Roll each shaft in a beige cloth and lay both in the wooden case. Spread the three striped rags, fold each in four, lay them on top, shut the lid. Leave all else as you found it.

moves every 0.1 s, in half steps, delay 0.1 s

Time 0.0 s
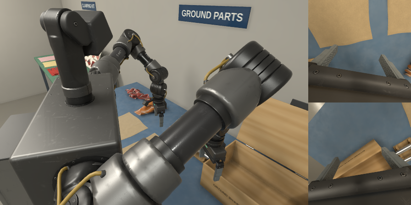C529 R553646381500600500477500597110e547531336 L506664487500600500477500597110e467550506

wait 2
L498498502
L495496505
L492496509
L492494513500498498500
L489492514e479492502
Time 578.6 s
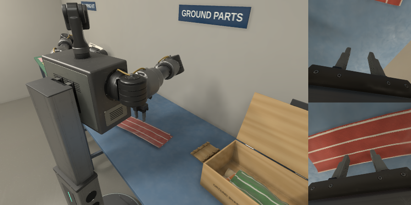C529 R476677510500600500578500438055e526578491 L408661573501600501438501421046e354565579

R498514500
R498532500
R496550497e489536502
R496558499e487540502
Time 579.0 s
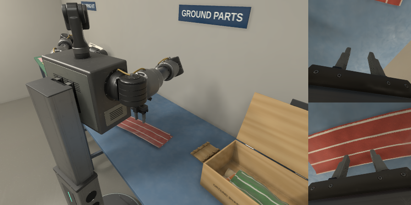C529 R476681510500600500578499438055e525581491 L408661574501600501438501421046e354565580

R496558499e488544500
R498552500e490540498
R500546500e490534498
R500540498
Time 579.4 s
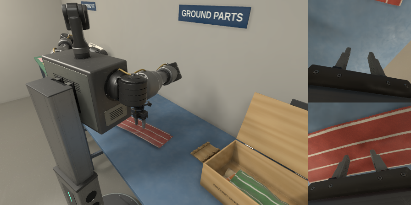C529 R475692510500600500578499438055e523589492 L408661574501600501438501421046e354565579

R500528500
R500520500
R500510500
R500508498
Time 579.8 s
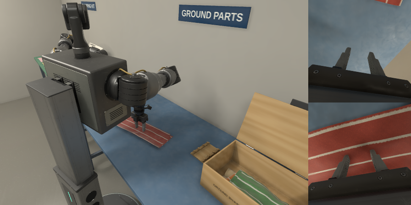C529 R475697510500600500578500438055e522593491 L408661574501600501438501421046e354565580

hold
hold
R500508498498500500497
hold
hold
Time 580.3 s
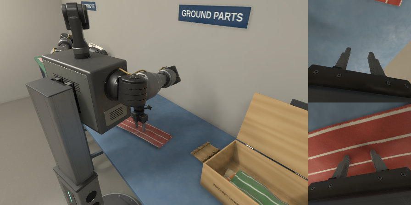C529 R475698510500600500578500438052e522593491 L408661573501600501438501421046e354565579

hold
R502508498500500500495
hold
R502508498498500500495
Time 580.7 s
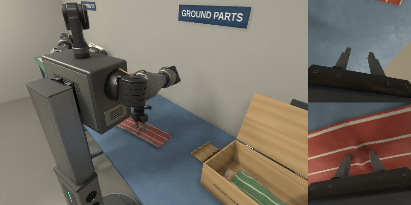C529 R475698510500600500578500438047e522594491 L408661573501600501438501421046e354565579

hold
R502508498498500500496
R502508498500500500500
R502508498500500500495
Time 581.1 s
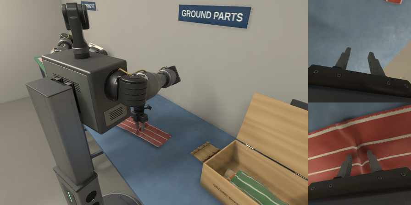C529 R475698510500600500578500438039e522594491 L408661573501600501438501421046e354565580

hold
R502508498498500500495
hold
R500508498500500500495
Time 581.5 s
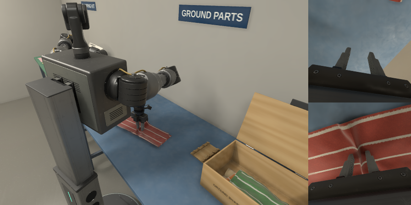C529 R475698510500600500578500438030e522594491 L408661573501600501438501421046e354565580

hold
R502508498500500500495
hold
R502508498498500500495
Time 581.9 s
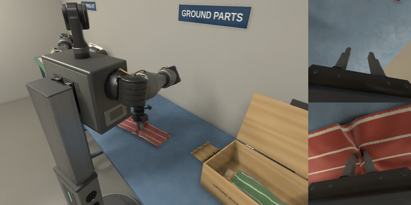C529 R475698510500600500578500438022e522594491 L408661573501600501438501421046e354565580

hold
R502508498498500500495
R502508498500500500500
R502508498500500500493
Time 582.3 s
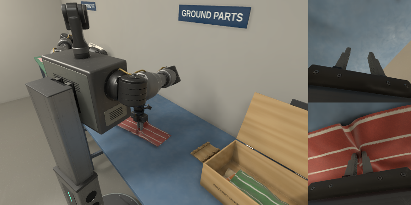C529 R475698510500600500578500438013e522594491 L408661573501600501438501421046e354565580

R502508498500500500493
hold
hold
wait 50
R502494498
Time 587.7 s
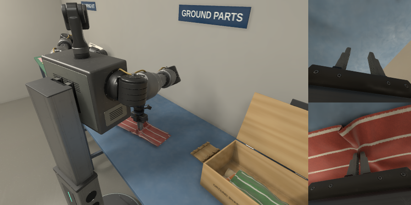C529 R475697510500600500579500438006e522594491 L408661573501600501438501421046e354565580

R502480498
R502464498498500500495
R500454500
R500450500
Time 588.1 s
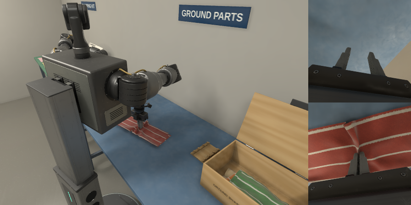C529 R476693510500600499579500438002e523591491 L408661574500600501438501421046e354565580

R500450498
R502446498
R504440501
R504432503
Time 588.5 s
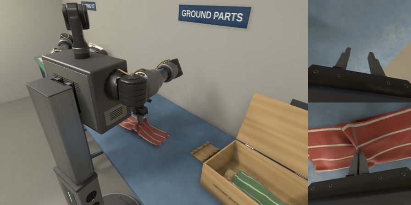C529 R476682510500600500579499438002e524584492 L408661574501600501438501421046e354564579

R504430501e508440499
R504428499e507436497
R504428501
R506428499
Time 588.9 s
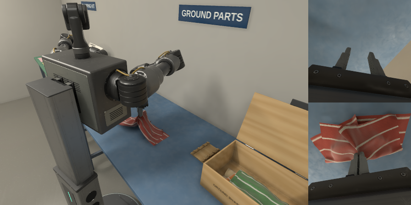C529 R477668510500600500579499438002e526572491 L408661574501600501438501421046e354565579

R511428498
R519430493
R530432491
R541438485
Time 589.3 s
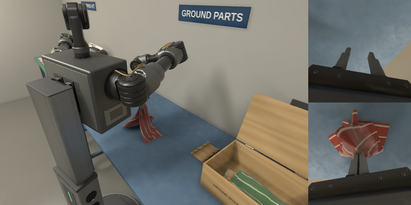C529 R479654509500600500579499438002e529561489 L408661574501600501438501421046e354564580

R552442481
R562452472e550450450
R567462467e547440443
R570476462e549452440
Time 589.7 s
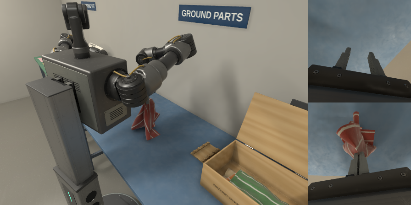C529 R490643505500600500579500438002e538551481 L408661574501600501438501421046e354564580

R571486456e556474437
R574496452e560492436
R576498453
R574502452
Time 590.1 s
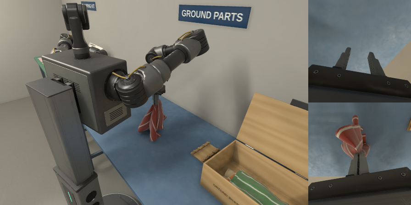C529 R504641497500600500579500438002e548544468 L408661574501600501438501421046e354565579

R574502452
R572500452
R574500450
R574500450
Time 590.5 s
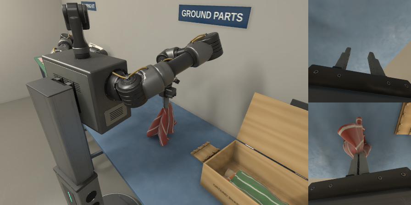C529 R519641487500600499579500438002e559545454 L408661574501600501438501421046e354565579

R574500452e537502417
R569500455e532502420
R562500458e525502427
R551500466
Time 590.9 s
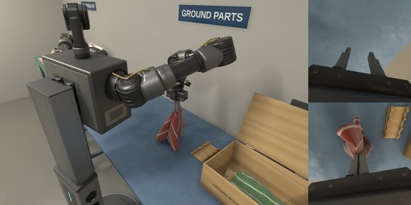C529 R533641478500600499579500438002e567546437 L408661573501600501438501421046e354565579

R539500474
R521500487
hold
hold
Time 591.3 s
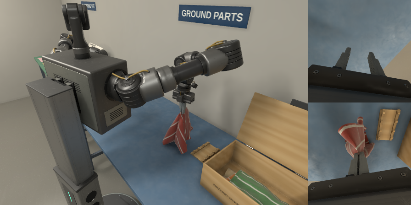C529 R539641473500600499579500438002e570547428 L408661573501600501438501421046e354565579

hold
hold
hold
hold
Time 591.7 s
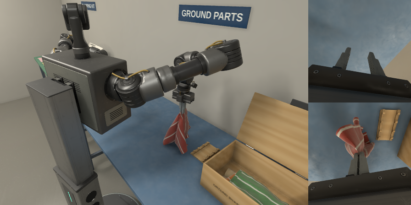C529 R539641474500600499579499438002e570547428 L408661574501600501438501421046e354565579

hold
hold
hold
hold
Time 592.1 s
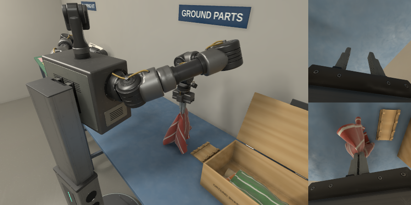C529 R539641474500600499579499438002e570547428 L408661574501600501438501421046e354565579

hold
hold
hold
hold
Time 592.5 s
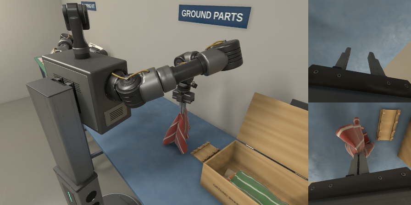C529 R539641474500600499579499438002e570547428 L408661573501600501438501421046e354565579

hold
hold
hold
hold
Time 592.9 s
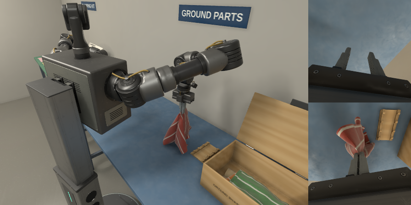C529 R539641474500600499579499438002e570547428 L408661574501600501438501421046e354565579

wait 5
R495490503 L502500498500486500500
R490478510 L506500499500470500500
R483466517 L508500499500460500500
R478460520 L508500499500460500500
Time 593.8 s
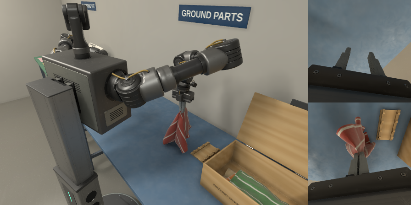C529 R538639474500600499579499438002e570546429 L409661573500600501446501416046e355565580

R474454522 L506500499500460500500
R469454523 L506498499500460500500
R465456524 L508498499500460500500
R459462525e476464530 L508500499500462500500
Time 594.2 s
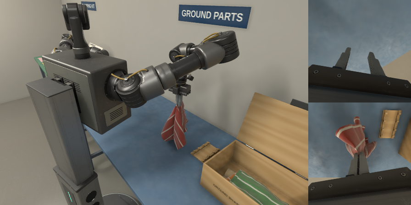C529 R534631479500600499579499438002e566540433 L410661573500600501471501404046e356565580

R453468526502500502500e474468534 L508500499500462500500
R444474527 L508500499500460500500
R437484525502500502500 L508500499500460500500
R431492524502500502500 L506500499500460500500
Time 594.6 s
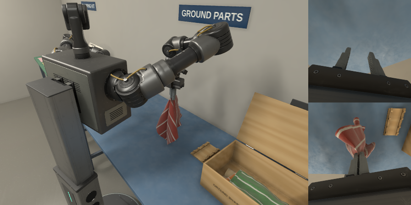C529 R524624484500600500579500438002e561534440 L412661573500600501498501400046e358565581

R429496522 L506500499500462500500e510492502
R429496524501500504500 L508500499500462500500
R429498522503500505500 L508500499500462500500
R429498522 L509500497500460500500
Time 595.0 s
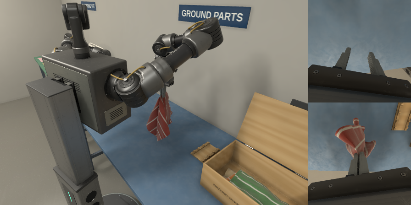C529 R510623489499600501578501438002e555531451 L413661573500600501525501403046e360565581

R431500522e458490551 L509500497500460500500
R433500523502500502500e457490549 L508500499500460500500
R437500521504500503500 L506500499500462500500
R440500520 L508500499500462500500
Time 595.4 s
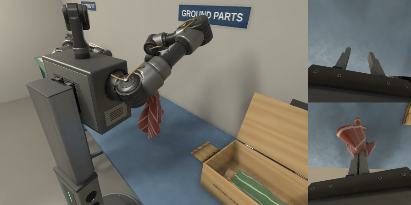C529 R497623493497600502578504438002e547530461 L415661573499600500550501414046e362565581

R444504516504500503500 L511500498500462500500
R448504517 L513500498500460500500
R450506519504500501500 L513502498500460500500
R452508520506500501500 L513504498500460500500
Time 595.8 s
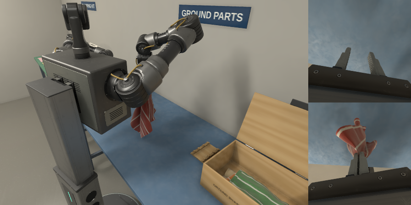C529 R485623497496600504578506438002e539530469 L417661573499600500572501430046e363566582

R458514521 L514504499500462500500
R465520524504500501500 L516504499500462500500
R479526525 L521504498500460500500
R493530525 L521504498500460500500e524498502
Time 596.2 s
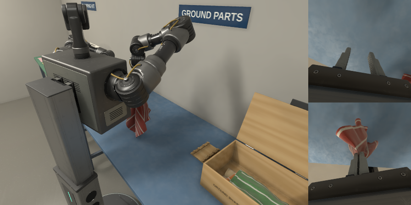C529 R477626501496600507578507438002e533532476 L420662572499600500588501452046e366567582

R506530525 L521506498500462500500
R514530527 L521506498500462500500
R519526530e505518505 L519506495500460500500
R521522530 L519504497500460500500
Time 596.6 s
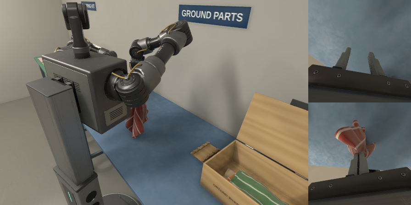C529 R477632507496600507578508438002e531538480 L424663572499600500597501477046e371568583

R523518532 L521506498500460500500
R525514533500500500500 L521506498500462500500
R527512533498500500500 L521506496500462500500
R527510533 L521506498502462500500
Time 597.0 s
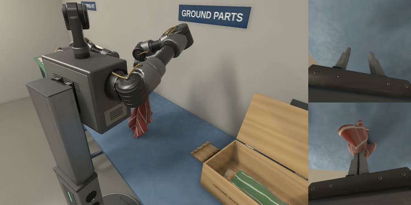C529 R481636513496600507578508438002e533541481 L428664572499600499600501505046e375569583

R527508533 L521506498502460500500
R527508533500500500500 L521506498500460500500
R527508533498500500500 L521506496500460500500
R527510533 L521506498500462500500
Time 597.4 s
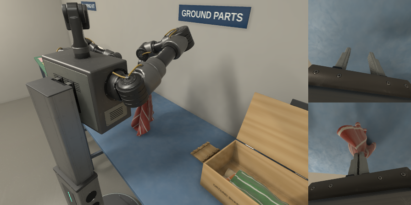C529 R487638520496600506578507438002e533543481 L432666571499600500595501532046e379571583

R526508535498500500500 L519506497500462500500e518502501
R528508536 L519506497500462500500
R527508533 L521506498500460500500
R525508531500500500500 L521506498500460500500
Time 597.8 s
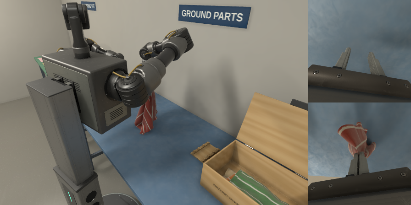C529 R492640527496600504578506438002e533545482 L436667571499600499583501556046e383572583

R523508529498500500500 L521506498500462500500
R522506526 L519506497500464500500
R511504516 L513504498500476498500
hold
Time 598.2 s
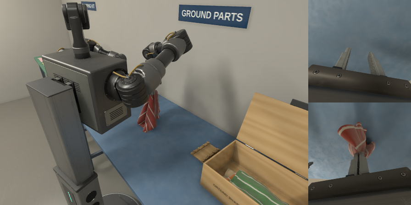C529 R497641533496600502578505438002e532547484 L440668570499600499565501576046e387574583

hold
hold
hold
hold
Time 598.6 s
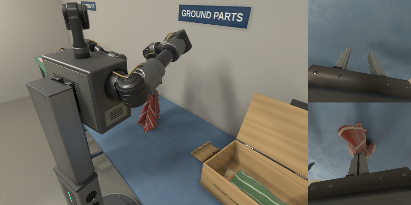C529 R497641533496600503578505438002e531547484 L440668570500600499562500579046e387575583

R502498500
hold
R500498498
hold
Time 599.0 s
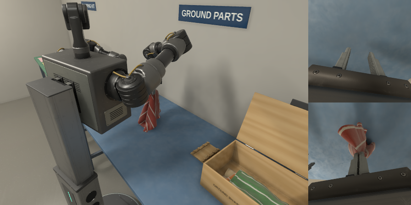C529 R498641534496600503578505438002e531547484 L441668570500600499562500579046e387575583

hold
hold
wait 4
R502512498 L509500494
R503524494502500502500 L519502487
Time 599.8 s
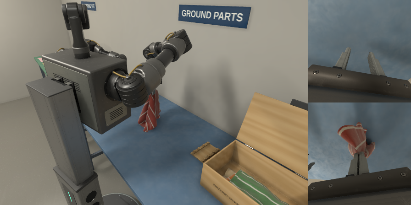C529 R498641533496600503578505438002e532547484 L440668570500600499562500579046e387575583

R508532491e513516496 L526502480
R510532488502500502500 L528502479
R511532486503500505500 L531502475
R513532482505502507500 L531504475
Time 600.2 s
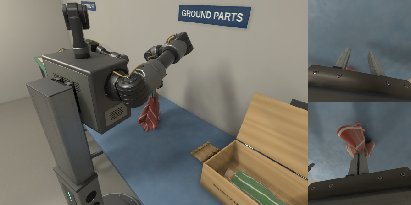C529 R499647532495600503578506438002e533550484 L445669567500600499562500578046e391575582

R516530480507502507500 L531504475e542498493
R518532479507500507500 L532504477e538498493
R518532477506500509500 L532502477
R518532477506500509500 L531504475
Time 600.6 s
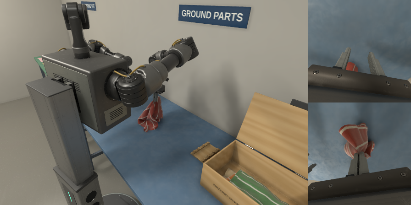C529 R502653529491599507578512438002e541555479 L451670562500600499562500579046e399576581

R518530479506500509500 L529502475
R516532478507500507500 L531504475
R516534477507500507500 L531502477
R516532477507500507500 L531502477
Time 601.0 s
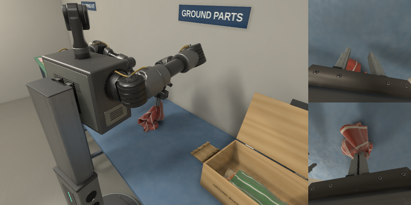C529 R505660524485598511577519439002e549561473 L457670557500600499562501578046e406577579

R516534478505500507500 L531504475
R516534480505500507500 L531504475
R514534478505500507500 L531504475
R514534478507500507500 L531504477
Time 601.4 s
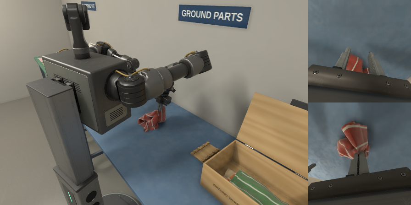C529 R508666520480597515576525440002e555568467 L463671553500600499562500579046e413578577

R516534478507500507500e521526471 L529504477e539490485
R516534478505500507500e521526471 L529502477e540478483
R516532480505500507500 L526500480e535482484
R511528484505500505500 L521502483e529498487
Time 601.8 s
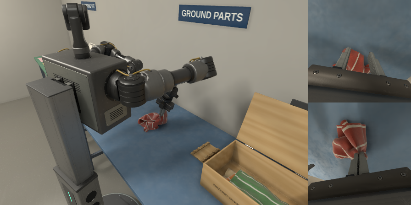C529 R511673516476595519575531441002e560573461 L469672548500600499562501579046e421577574

R508518489 L514502490
hold
hold
hold
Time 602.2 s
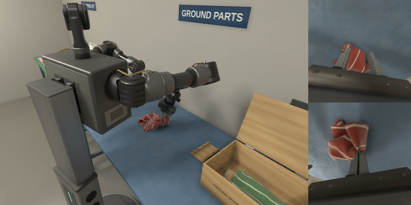C529 R513677513474594521574534442002e562577457 L472672546500600499562501579046e424576572

hold
hold
L502498498
hold
